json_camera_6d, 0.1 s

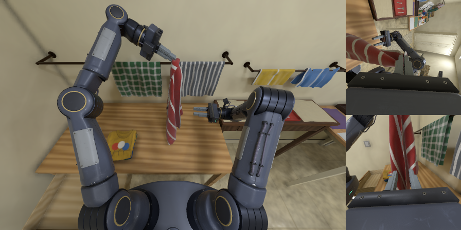R 131 -21 665, -99 -8 7, 11 -75 65, 29. L -3 -235 472, 86 43 30, 48 -45 -75, 2. Base. Head 0 49. Camera 1597, 0 -66 -75
{"right": {"position": [0.131, -0.021, 0.665], "rotation": [0.003, -0.658, -0.753, 0.110, -0.748, 0.655], "gripper": 0.029}, "left": {"position": [-0.003, -0.235, 0.472], "rotation": [0.189, -0.787, 0.587, 0.482, -0.447, -0.754], "gripper": 0.002}, "base": [0.000, 0.000, 0.000], "head": [0.000, 0.851]}

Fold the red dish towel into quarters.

{"right": {"position": [0.131, -0.021, 0.665], "rotation": [0.004, -0.658, -0.753, 0.110, -0.748, 0.654], "gripper": 0.029}, "left": {"position": [-0.002, -0.235, 0.472], "rotation": [0.189, -0.787, 0.587, 0.482, -0.446, -0.754], "gripper": 0.001}, "base": [0.000, 0.000, 0.000], "head": [-0.002, 0.851]}
